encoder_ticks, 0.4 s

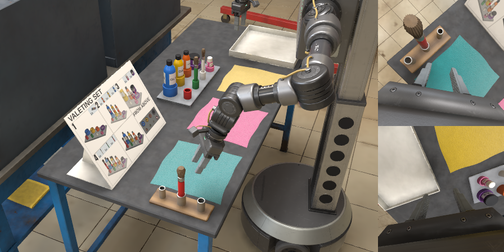R joints 106 52 -116 132 -73 -2 8, 392 -331 192, 0 0 -100, 35 94 0, 59. L joints 60 90 -85 107 -46 -22 123, 416 618 119, 39 16 -91, 39 -92 0, 46. Torso joints 804. Base. Camera 217 1698 1110, 16 -78 -60, -98 -21 0
3254,2644,723,3552,1214,2027,2134,59,2733,3068,1085,3262,1530,1801,3447,46,804,0,0,2048

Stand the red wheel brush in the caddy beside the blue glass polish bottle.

3254,2644,723,3550,1214,2027,2132,59,2720,3028,1096,3082,1543,1866,3432,46,804,0,0,2048
